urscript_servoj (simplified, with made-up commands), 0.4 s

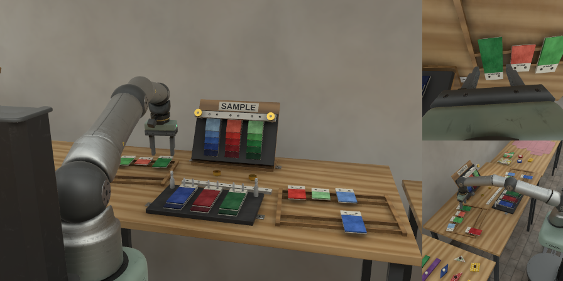R joints -10 69 0 33 0 72 3, 780 132 49, 10 1 -99, -13 99 0, 60. Torso joints 512. Base. Camera -618 -448 533, 92 26 -28, 27 -96 -1
servoj([-0.1804, 1.2116, -0.0082, 0.5724, 0.0044, 1.2550, 0.0505])
rq_move(116)
set_torso([0.512])
set_base([0.000, 0.000, 0.0000])

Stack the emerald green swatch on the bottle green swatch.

servoj([-0.1795, 1.2356, -0.0054, 0.5892, 0.0029, 1.2147, 0.0382])
